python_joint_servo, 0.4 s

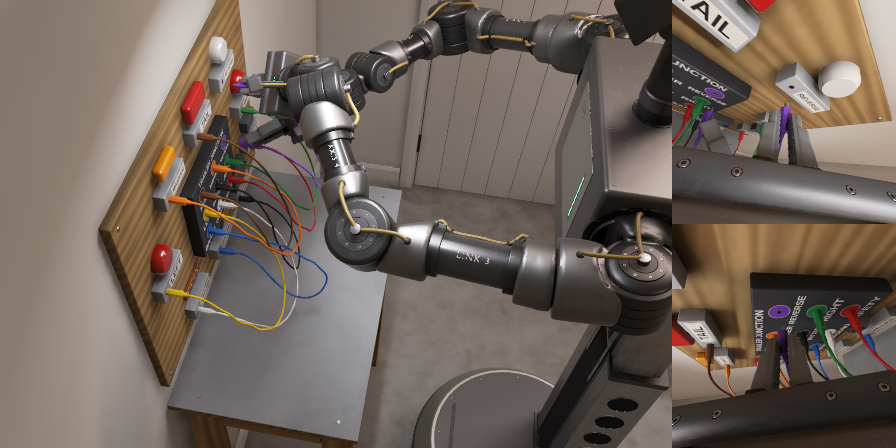R joints 64 37 -75 96 -6 -21 -33, 714 -95 1219, 77 61 -21, 1 -34 -94, 11. L joints 82 -2 -60 72 -53 -50 -33, 720 -124 1331, 77 -41 -49, 0 -77 64, 11. Torso joints 929. Base. Camera 371 859 2198, 11 -62 -78, -98 -19 1
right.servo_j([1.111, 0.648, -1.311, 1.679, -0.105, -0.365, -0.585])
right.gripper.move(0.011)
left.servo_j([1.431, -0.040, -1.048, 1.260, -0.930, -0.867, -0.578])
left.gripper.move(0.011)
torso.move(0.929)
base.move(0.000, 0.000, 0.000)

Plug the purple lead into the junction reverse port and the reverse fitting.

right.servo_j([1.119, 0.632, -1.310, 1.652, -0.119, -0.357, -0.577])
right.gripper.move(0.000)
left.servo_j([1.439, -0.047, -1.056, 1.233, -0.903, -0.853, -0.600])
left.gripper.move(0.000)
